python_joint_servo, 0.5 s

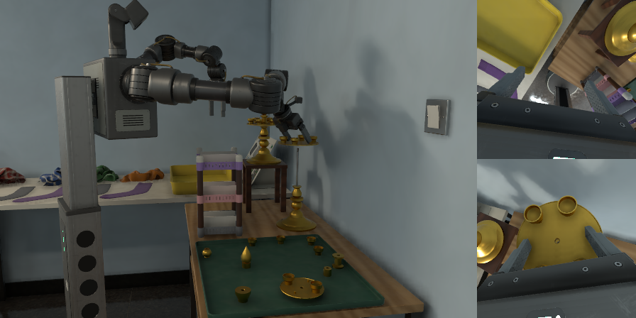R joints 81 43 -71 98 -73 -32 127, 678 -279 360, 64 9 -77, 13 -99 0, 100. L joints 124 22 -125 84 -72 33 148, 589 243 437, 0 0 -100, 0 -100 0, 110. Torso joints 845. Base. Camera -354 -1553 545, 50 85 -16, 86 -51 0
right.servo_j([1.418, 0.747, -1.239, 1.710, -1.267, -0.558, 2.210])
right.gripper.move(0.100)
left.servo_j([2.157, 0.376, -2.181, 1.474, -1.258, 0.574, 2.591])
left.gripper.move(0.110)
torso.move(0.845)
base.move(0.000, 0.000, 0.000)

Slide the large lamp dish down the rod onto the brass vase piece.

right.servo_j([1.387, 0.756, -1.244, 1.726, -1.245, -0.583, 2.212])
right.gripper.move(0.103)
left.servo_j([2.158, 0.379, -2.179, 1.480, -1.257, 0.572, 2.595])
